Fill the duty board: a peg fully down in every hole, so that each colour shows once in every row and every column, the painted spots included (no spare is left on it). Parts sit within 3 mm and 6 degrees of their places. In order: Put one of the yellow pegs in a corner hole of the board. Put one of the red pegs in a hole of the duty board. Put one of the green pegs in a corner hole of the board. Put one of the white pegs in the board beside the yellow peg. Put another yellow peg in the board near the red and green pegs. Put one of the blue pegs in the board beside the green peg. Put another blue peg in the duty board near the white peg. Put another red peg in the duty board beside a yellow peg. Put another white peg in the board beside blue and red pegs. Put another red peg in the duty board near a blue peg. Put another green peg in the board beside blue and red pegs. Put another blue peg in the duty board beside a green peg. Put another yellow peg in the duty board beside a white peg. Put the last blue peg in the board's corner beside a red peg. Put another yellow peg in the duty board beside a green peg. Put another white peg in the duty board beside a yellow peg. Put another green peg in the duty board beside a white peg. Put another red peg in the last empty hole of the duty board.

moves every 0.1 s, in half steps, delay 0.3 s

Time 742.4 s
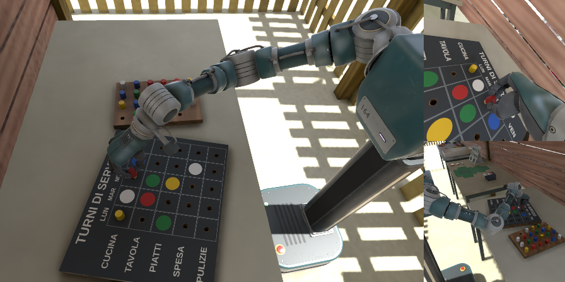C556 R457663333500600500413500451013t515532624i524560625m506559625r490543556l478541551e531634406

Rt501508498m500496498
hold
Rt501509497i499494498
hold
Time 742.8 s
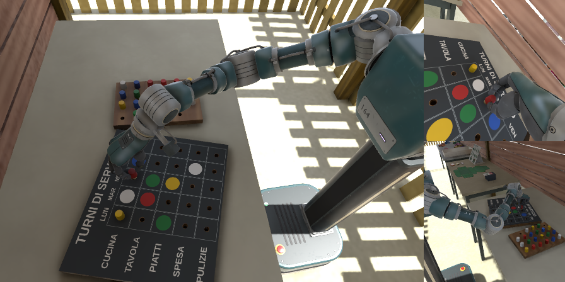C556 R457663333500600500413500451012t515532624i524560625m506559625r490543556l478541551e531634406

hold
R500500500499500502500
R497502503496500505500
R496504505495500507500
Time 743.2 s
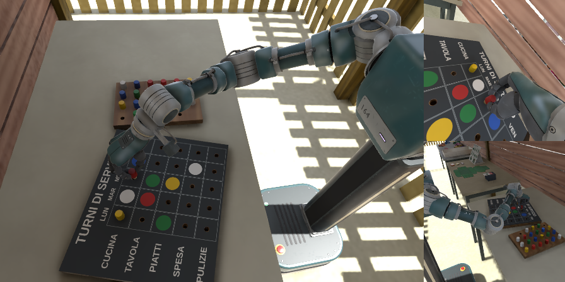C556 R457663333500600500413500451012t515532624i524560625m506559625r490543556l478541551e531634406

R499506504
R500510500
R501512496
R503512497
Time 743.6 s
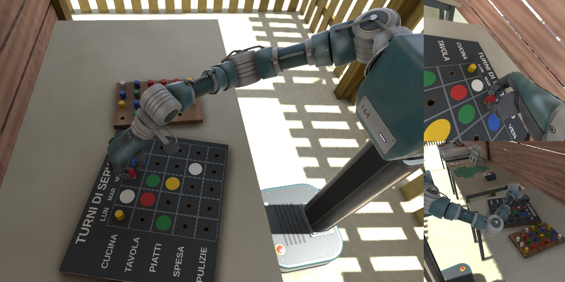C556 R456663334497600498413496451012t515532624i524560625m506559625r490543556l478541551e532635408

R504512499
R503510499e501498504
R503510499
R503508499
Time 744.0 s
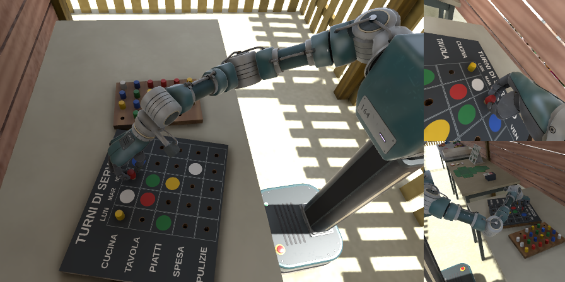C556 R456666334497600498413496451012t515532624i524560625m506558625r490543556l478541551e533636408

hold
hold
hold
R503500499t500506499i499497499m500498499
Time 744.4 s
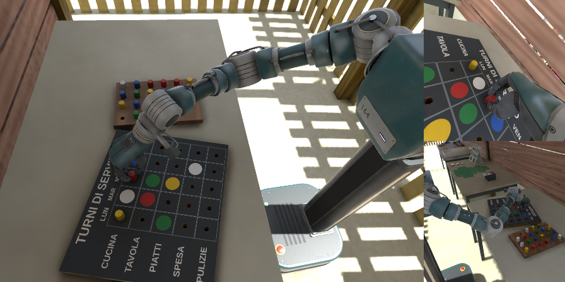C556 R456668334496600498413496451012t515532624i524560625m506558625r490543556l478541551e533636408

Rt500501500i500499500m500499500
Rt500499500i500501500m500501500
Rt500499500i500502500m500502500
R503496499t500498500i500502500m500503500
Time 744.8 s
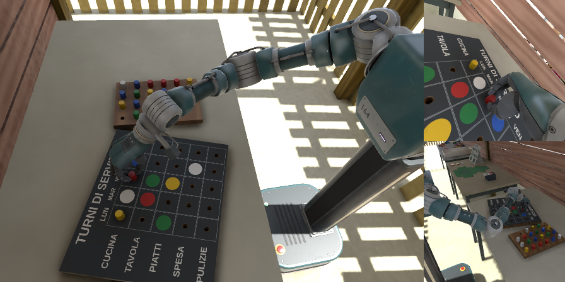C556 R456668334496600498413496451014t514531624i525560626m506559625r490543556l478541551e533636408

R503486499t500497500i500503500m500503500
R500464500t500492500i500509500m500510500r500499502l500499502
R500446506m500510500r500498506l501498505
R498440529t501496500i499506500r500499505l500499504
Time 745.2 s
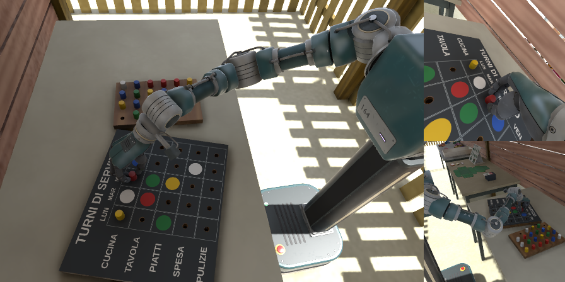C556 R456667334497600498413496451020t514528624i525564625m506562625r490543556l478541551e533636408

R496446554501500498500r500499503l500499502
R491460578r500500502l500500502
R490478588501500498500r500500502
R491494592r500500502
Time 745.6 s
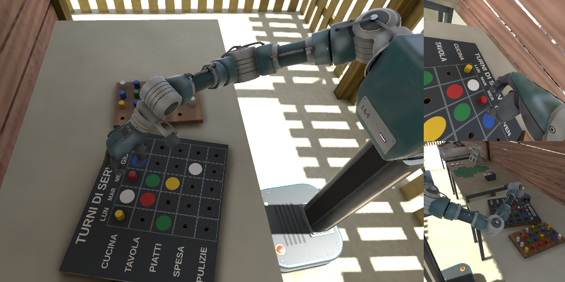C556 R455657340497600498413496451034t515522624i524571625m507571625r490541561l478540555e531632412

R492498593503500499500r500500502l500500502
R492504595503500497500r500500502
R490506594r500500502
R488512600l501500501
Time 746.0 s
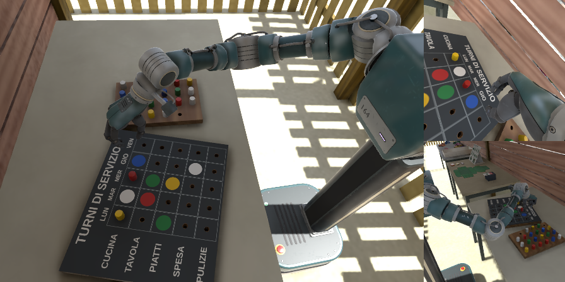C556 R453654358498600498413497451034t515522624i524571625m507572625r490541563l478540557e535630423

R489516602503498499500r500499501
R492520588
R495526566
R497524539
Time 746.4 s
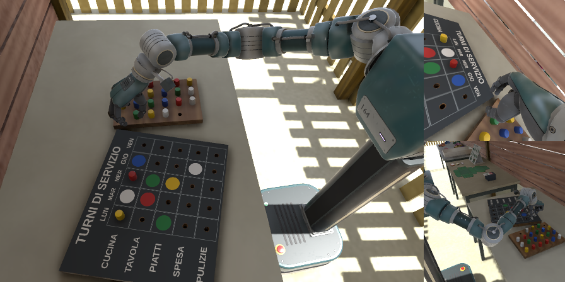C556 R450657378499600499413499450034t515522624i524571625m507572625r490541566l479540559e539629434

R500518519
R502508507
hold
R503498499
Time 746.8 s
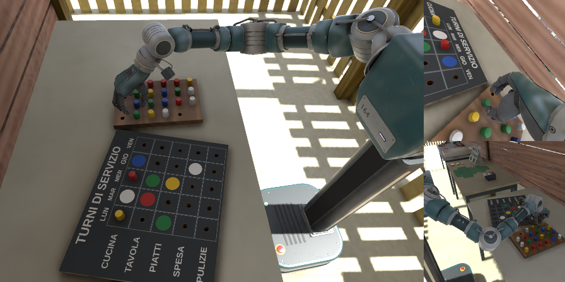C556 R449661388499600500414499450034t515522624i524571625m506572625r490540566l479540559e542629437

hold
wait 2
R503512499t500502500i500497500m500497500
R503526499t500507500i500491500m500492500
R503534499t500511500i500489500m500488500
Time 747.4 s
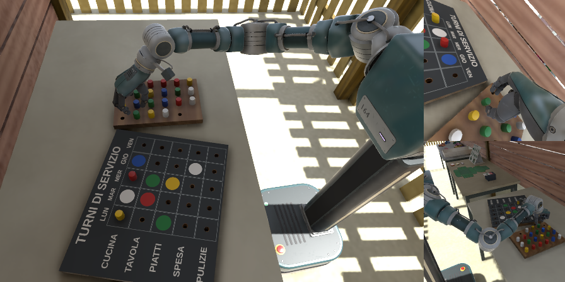C556 R449662389499600500414499450034t515522624i524571625m506572625r490540566l479540559e542629437

R503530497i500494500m500495500e503504499
R503520497t500503500i500496500m500495500
R503510499t500498500m500499500
R503506499t500504498i499496498m500496498r500500499
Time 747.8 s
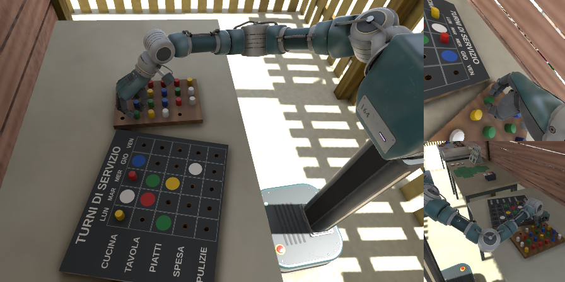C556 R449668389499600500414499450015t515531624i524562626m507562625r490540566l479540559e543631437

R503502499t501512497i499494498m499495498r500500497l500500497
Rt502515495i499494497m499494497
Ri499494498r500500497
Ri499493498m500493498r500500497l501501498
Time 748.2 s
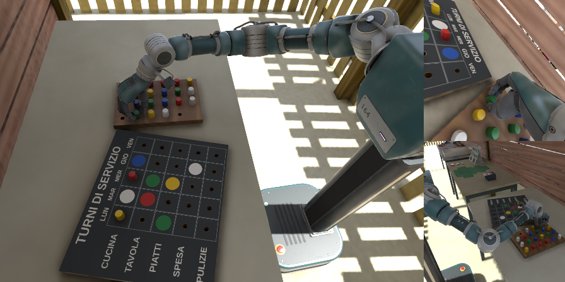C556 R449669389499600500414499450013t515531624i523559625m506560625r490540565l479540558e544631437

Rt501513496i499492498l501501498
Rr500500497l500501498
Rr500500497l500500498
hold
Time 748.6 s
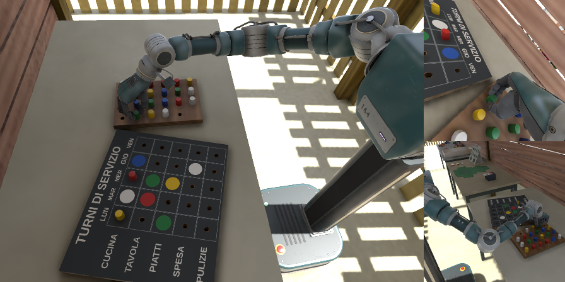C556 R449669389499600500414499450012t516533623i524560625m506560625r491540561l479541555e544631437

R503496499t500513496m500494497r499501498l500501498
R503490499
R503478499
R503466499r500501499l500500499
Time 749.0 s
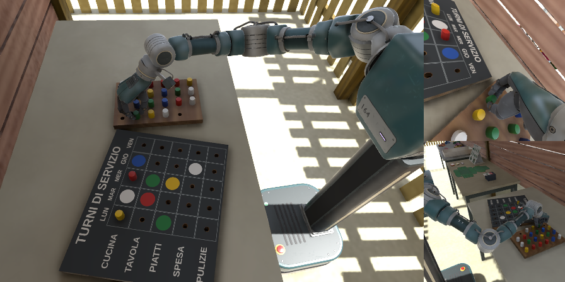C556 R449669389499600500414499450012t516532623i524559625m506560625r490540558l479541553e544631437

R503450497
R505434493501502498500
R510428478r500502499
R519436452500506500500
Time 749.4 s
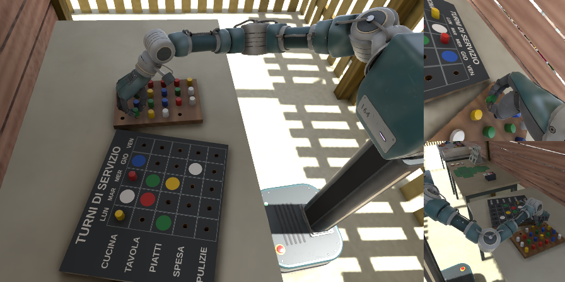C556 R450662389499600500413499450012t515532623i524559625m506560625r490541557l478542551e543629438

R522454444500506500500
R515472465
R511488470500504500500
R523504442500506500500
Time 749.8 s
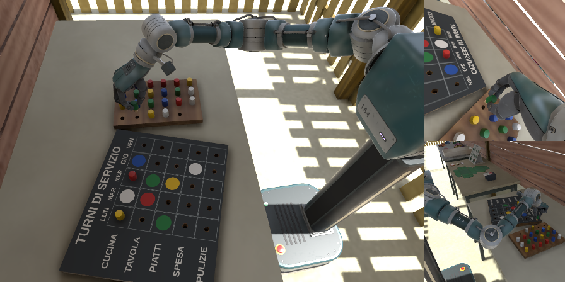C556 R452650380500600500412500453012t515532623i524559625m506560625r490543556l478541551e540626436

R532518416500508500500
R534532417500508500500
R525542437500508500500
R519550460
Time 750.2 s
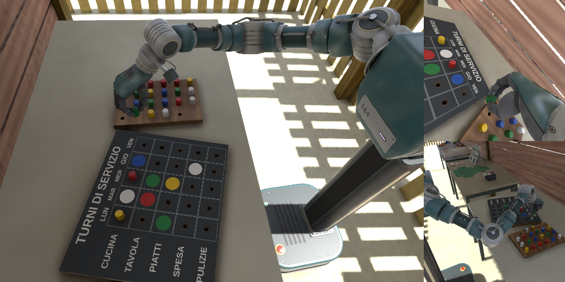C556 R456652369500600500410500457012t515532623i524559625m506560625r490543556l478541551e538628432

R510546478
R506534489
R503518497
R503506499
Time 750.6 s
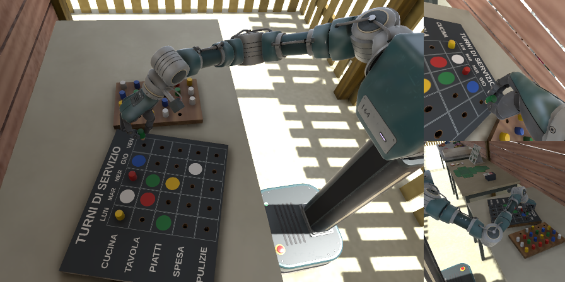C556 R459660362500600500409500460012t515532623i524559625m506560625r490543556l478541551e539633428

hold
hold
hold
hold
hold
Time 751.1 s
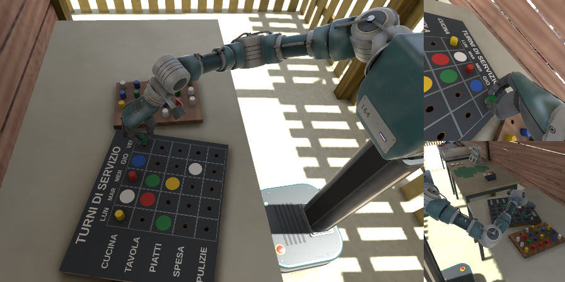C556 R459663361500600500409500460012t515532623i524559625m506560625r490543556l478541551e539634427

R501500498
R498502499
R498506499
R501508498
R503510499
R503512499
R503512499
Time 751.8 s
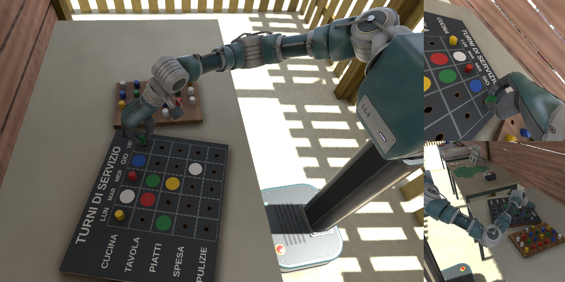C556 R459664361500600500409500460012t515532623i524559625m506560625r490543556l478541551e539635427

R503512499
R503510499
R503510499
R503506499
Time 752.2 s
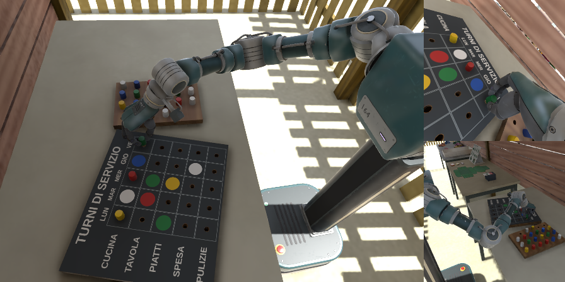C556 R459667361500600500409500460012t515532623i524559625m506560625r490543556l478541551e540635427

hold
hold
R503500499t501511497i498494498m500495498
Rt500505499i499497499m500498499
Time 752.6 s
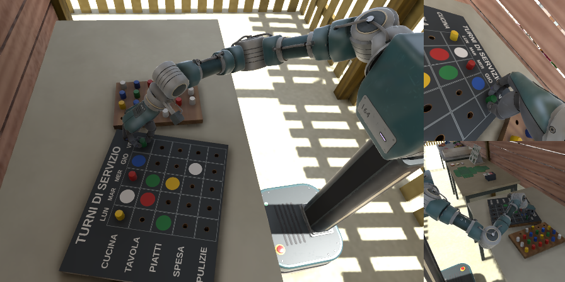C556 R459668362500600500409500460012t515532623i524559625m506560625r490543556l478541551e540636427

Rt500499500i500501500m500501500
hold
R501494498t500499500i500502500m500502500
R501486498500502500500t500498500i500502500m500502500
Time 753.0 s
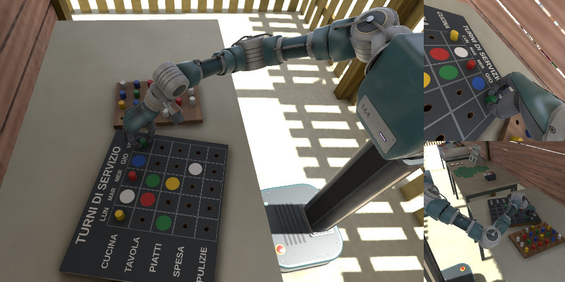C556 R459669362500600500409500460015t515530624i524560625m507561625r490543556l478541551e540636427

R503466499t500496500i500505500m500505500
R506448506t500492500i500510500m500509500r500499502l501498503e490476511
R514438526499506502500t500494500r500498506l501498505
R523446549500512500500r500499504l500499504
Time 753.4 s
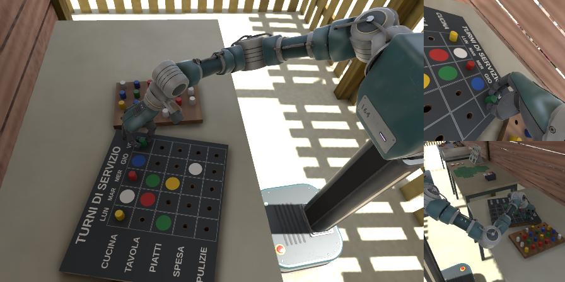C556 R459664362500600500408500460022t515527624i524564625m507565625r490543556l478541551e540635427

R530464564500516500500r500497504l500500502
R532486571500518500500r500498504l500500502
R537504581501522498500
R541514589501522498500l500500502
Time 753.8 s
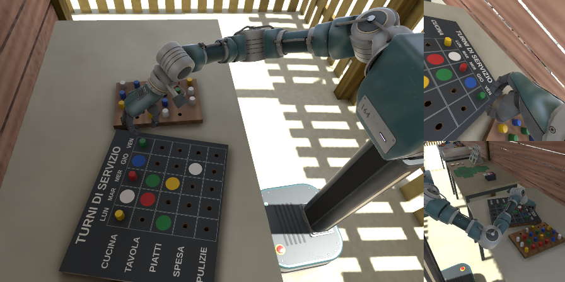C556 R463655372499600500405499468034t515523624i524572625m507571625r490540562l478540556e542631435

R537522581500520500500r500501501l500500502
R529524561500516500500r500501501
R519524536r500501501
R511518517503504499500r500500501l501500501
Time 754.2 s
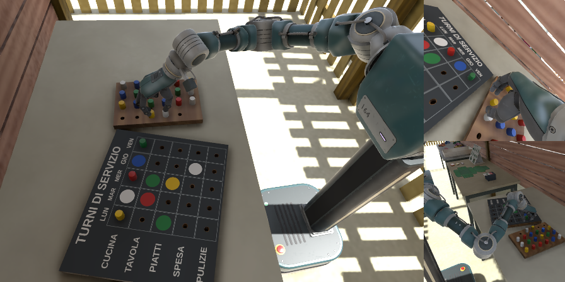C556 R470658387500600500402500481034t515522624i524572625m507571625r490539565l478540558e552630448

R507510505
R504502501500502500500
hold
hold
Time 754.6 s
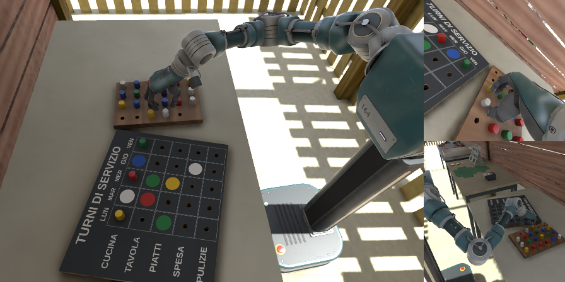C556 R472662392500600500401500485034t515522624i524572625m507571625r490540566l479539559e556630451

hold
R503514499t500504500i500494500m500495500
R503528499t500510500i500489500m500489500
R503534499t500510500i500489500m500489500
R503528499t500508501i500494500m500495500
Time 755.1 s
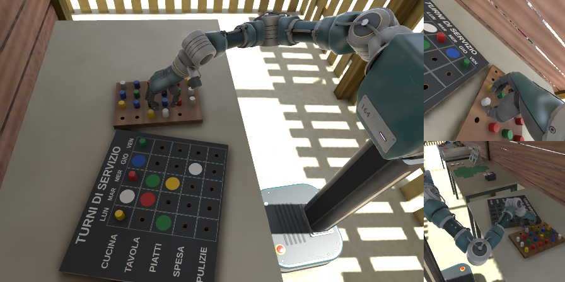C556 R472662392500600500401500486032t515523624i524570625m507570625r490540566l479539559e557630451

R503520497t500502501i500497500m500498500
R503514497t500500499m500499500
Rt501506497i499495498m500496498r500501498l500500499
Rt502513495i498493497m499494497r500500497l500500497
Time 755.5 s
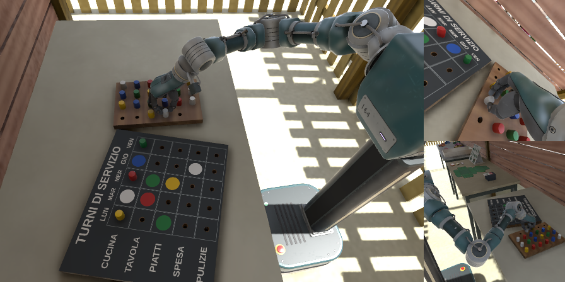C556 R472668393500600500401500486014t515532625i524561626m507561625r490540566l479539559e558632451

Rt502514496m499494498
Rr500500497l501500497
Ri499493498m500494498r500500497
Rr500500497l501501498
